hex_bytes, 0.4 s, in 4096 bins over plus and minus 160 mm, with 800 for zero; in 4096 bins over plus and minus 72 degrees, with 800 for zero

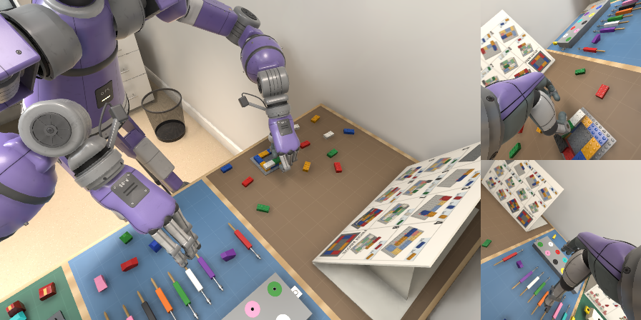R -140 430 232, 0 100 0, 85 0 -52, 96, tips 15 -12 123, 21 106 124, 4 106 125, -13 107 122. L 86 613 530, 0 100 0, -32 0 95, 16, tips 17 -25 107, 17 -68 108, 7 -44 73, -10 -40 66. Base. Camera 655, -3 75 67, 100 4 0

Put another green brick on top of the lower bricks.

800800800800800800000800800800800800800800800800800800800AD74378917FA7FEAB6D487FF8037F4800800800800800800800800800800800800
